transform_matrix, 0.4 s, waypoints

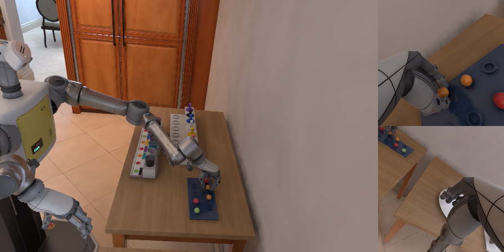R 407 -388 225, 0 0 -100, 100 0 0, 104, tips 9 -10 133, 25 112 135, 7 113 135, -11 113 131. L 846 42 34, 0 0 -100, -100 -7 0, 15, tips 16 -34 134, 26 -66 135, 7 -65 135, -11 -43 69. Base. Camera 728 -884 908, 0 86 -52, 99 6 10
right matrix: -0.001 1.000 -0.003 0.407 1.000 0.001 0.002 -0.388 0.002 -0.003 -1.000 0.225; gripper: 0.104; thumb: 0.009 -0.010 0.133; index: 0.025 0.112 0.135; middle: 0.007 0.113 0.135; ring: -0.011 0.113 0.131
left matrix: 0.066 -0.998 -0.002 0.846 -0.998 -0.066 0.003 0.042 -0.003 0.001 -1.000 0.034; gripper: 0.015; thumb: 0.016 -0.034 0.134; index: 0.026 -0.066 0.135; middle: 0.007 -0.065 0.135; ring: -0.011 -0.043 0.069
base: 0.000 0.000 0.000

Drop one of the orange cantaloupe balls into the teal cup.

right matrix: -0.001 1.000 -0.003 0.407 1.000 0.001 0.002 -0.389 0.002 -0.003 -1.000 0.225
left matrix: 0.065 -0.998 -0.001 0.805 -0.998 -0.065 0.003 0.070 -0.003 0.000 -1.000 0.078; gripper: 0.000; thumb: 0.017 -0.047 0.130; index: 0.025 -0.058 0.132; middle: 0.007 -0.058 0.132; ring: -0.011 -0.043 0.065
